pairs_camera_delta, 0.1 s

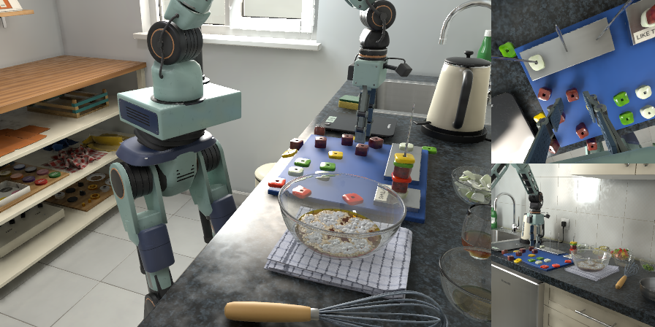R 299 -82 1079, 0 91 41, -46 36 -81, 48. Base. Camera 442, 0 -91 -41

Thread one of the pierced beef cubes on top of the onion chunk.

position x=+0 y=+9 z=+4 rotation rx=+0.1 ry=-0.2 rz=+0.0
